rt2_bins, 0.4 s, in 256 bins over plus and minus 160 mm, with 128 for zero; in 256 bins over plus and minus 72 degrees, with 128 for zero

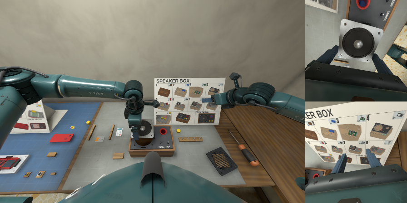R 509 -298 217, 68 20 -71, 26 -96 -2, 58. L 385 73 154, -1 5 -100, -100 -3 1, 104. Base. Head 0 43. Camera 112 0 572, 73 0 -68, 0 -100 0

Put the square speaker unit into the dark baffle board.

0 128 128 128 128 128 128 120 117 128 94 129 128 128 38 128 128 128 128 128
